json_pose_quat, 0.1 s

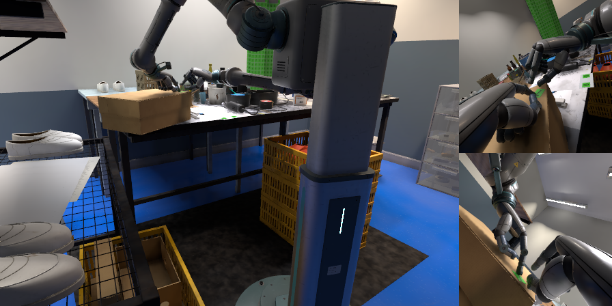R 520 377 955, 37 67 -64, 19 62 76, 0, tips 15 38 120, 16 62 122, 7 37 87, -9 31 78, -18 32 70. L 467 438 917, 15 -29 -95, -90 36 -25, 0, tips 33 -78 94, 28 -107 117, 5 -29 74, -8 -26 69, -19 -28 65. Camera -800 504 1083, 92 -23 -32, -24 -97 1
{"right": {"position": [0.520, 0.377, 0.955], "rotation": [0.135, 0.168, 0.889, 0.404], "gripper": 0.000, "thumb": [0.015, 0.038, 0.120], "index": [0.016, 0.062, 0.122], "middle": [0.007, 0.037, 0.087], "ring": [-0.009, 0.031, 0.078], "little": [-0.018, 0.032, 0.070]}, "left": {"position": [0.467, 0.438, 0.917], "rotation": [0.019, 0.541, -0.825, 0.164], "gripper": 0.000, "thumb": [0.033, -0.078, 0.094], "index": [0.028, -0.107, 0.117], "middle": [0.005, -0.029, 0.074], "ring": [-0.008, -0.026, 0.069], "little": [-0.019, -0.028, 0.065]}}

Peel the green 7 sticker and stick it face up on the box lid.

{"right": {"position": [0.520, 0.377, 0.954], "rotation": [0.134, 0.168, 0.889, 0.404], "thumb": [0.015, 0.034, 0.122], "middle": [0.007, 0.036, 0.086], "ring": [-0.009, 0.031, 0.077]}, "left": {"position": [0.466, 0.438, 0.914], "rotation": [0.021, 0.541, -0.825, 0.159], "thumb": [0.033, -0.078, 0.095], "index": [0.028, -0.104, 0.118], "ring": [-0.009, -0.026, 0.069], "little": [-0.018, -0.029, 0.065]}}
